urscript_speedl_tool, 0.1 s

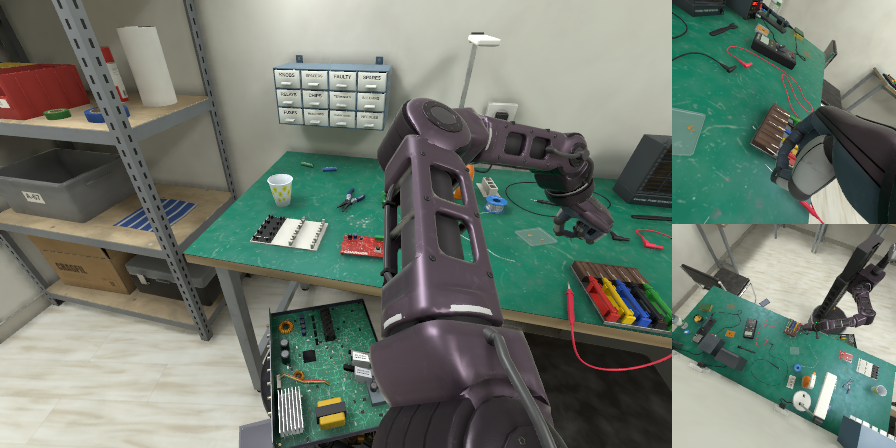R 444 353 453, 3 99 14, 95 1 -31, 0, tips 15 33 90, 16 43 91, 6 37 54, -8 35 48, -18 34 44. Base. Head -54 36. Camera 448, 0 57 82, 100 1 0

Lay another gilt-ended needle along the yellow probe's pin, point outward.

speedl(in_tool([0.001, 0.172, 0.129, 0.00, 0.03, 0.08]), a=5)
rq_move(255)
set_thumb([0.000, 0.000, 0.000])
set_index([0.000, 0.000, 0.000])
set_middle([0.000, 0.000, 0.000])
set_ring([0.000, 0.000, 0.000])
set_little([0.000, 0.000, 0.000])
set_base([0.000, 0.000, 0.00])
set_head([0.00, 0.00])
